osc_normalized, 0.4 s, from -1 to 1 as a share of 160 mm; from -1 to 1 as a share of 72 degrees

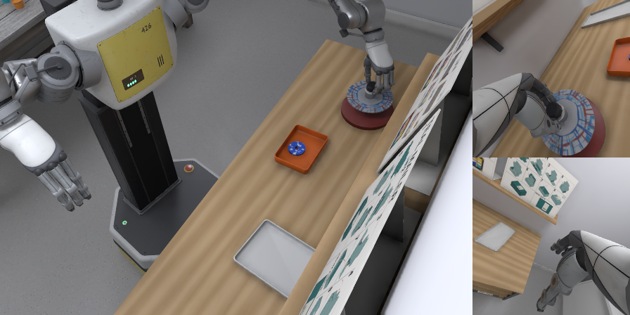R 443 -409 496, 0 0 -100, 100 0 0, 104, tips 9 -10 133, 25 112 135, 7 113 135, -11 113 131. L 576 545 123, -1 1 -100, -90 43 1, 40, tips 14 -22 134, 25 -79 136, 7 -79 136, -11 -78 132. Base. Camera 1070 -522 1187, -46 41 -78, 73 68 -7

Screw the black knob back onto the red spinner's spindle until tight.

[0.000, 0.000, 0.000, 0.000, 0.000, 0.000, -1.00, 0.000, 0.000, 0.000, 0.000, 0.000, 0.000, 0.000, 0.000, 0.000, 0.000, 0.000, 0.000, 0.001, -0.017, 0.000, -0.001, -0.003, 0.425, 0.24, 0.000, 0.000, 0.000, 0.000, 0.000, 0.000, 0.000, 0.000, 0.000, 0.000, 0.000, 0.000, 0.000, 0.000, 0.000]
